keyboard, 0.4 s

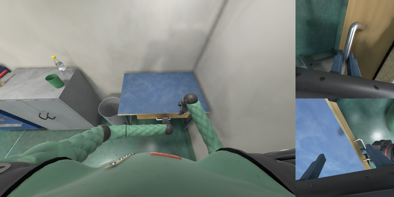R 284 743 431, -1 97 24, -26 23 -94, 100. L 158 949 422, -4 68 74, -1 -74 68, 12. Base. Camera 1655, 0 81 58, 100 0 0

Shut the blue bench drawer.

R> f1 w1 L> f1 s3 z24
